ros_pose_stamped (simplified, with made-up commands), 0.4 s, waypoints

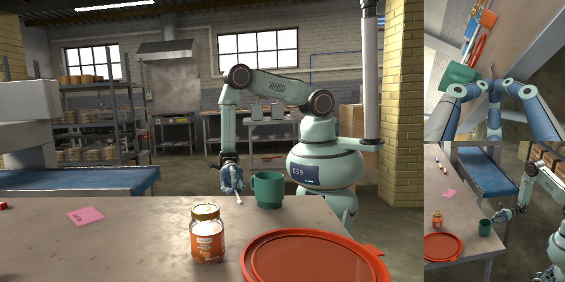R 486 17 14, 57 80 -19, -11 -16 -98, 0, tips 0 -10 146, 6 4 146, -6 4 146. Camera 1075 708 334, -58 -80 -16, -80 60 -6
pose: {position: {x: 0.4856, y: 0.0166, z: 0.0139}, orientation: {x: -0.737, y: 0.234, z: -0.194, w: 0.604}}
gripper: {position: 0.0000}
thumb: {thumb_x: 0.0000, thumb_y: -0.0096, thumb_z: 0.1462}
index: {index_x: 0.0061, index_y: 0.0036, index_z: 0.1458}
middle: {middle_x: -0.0061, middle_y: 0.0035, middle_z: 0.1461}

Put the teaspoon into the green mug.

pose: {position: {x: 0.5109, y: 0.0519, z: 0.0976}, orientation: {x: -0.826, y: 0.274, z: -0.151, w: 0.469}}
thumb: {thumb_x: 0.0000, thumb_y: -0.0017, thumb_z: 0.1423}
index: {index_x: -0.0030, index_y: -0.0016, index_z: 0.1407}
middle: {middle_x: 0.0040, middle_y: -0.0027, middle_z: 0.1400}
